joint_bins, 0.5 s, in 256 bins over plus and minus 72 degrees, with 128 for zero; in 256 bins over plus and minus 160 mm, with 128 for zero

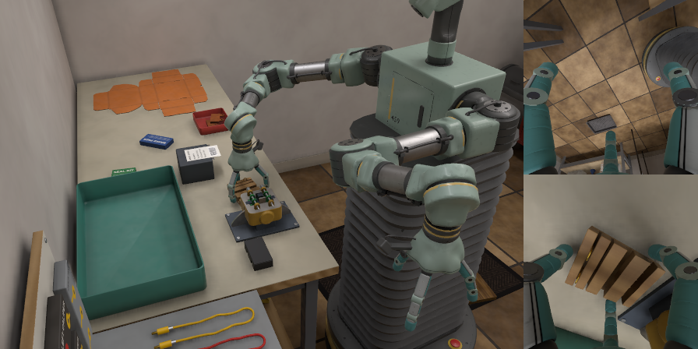R joints 72 51 -83 103 -135 102 110, 487 -270 21, 0 0 -100, -1 100 0, 110, tips 0 -63 147, 54 31 147, -54 31 147. L joints 88 -9 69 105 32 142 119, 426 459 217, 0 0 -100, 0 -100 0, 142, tips 0 82 147, 71 -41 147, -71 -41 147. Torso joints 342. Base. Camera 942 894 903, -34 -76 -55, -90 43 -4

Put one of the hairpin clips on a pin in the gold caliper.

134 129 126 130 131 130 128 199 128 128 128 128 128 128 128 128 128 128 128 128 128 128 128 128 255 128 128 128 128 128 128 128 128 128 127 128 128 128
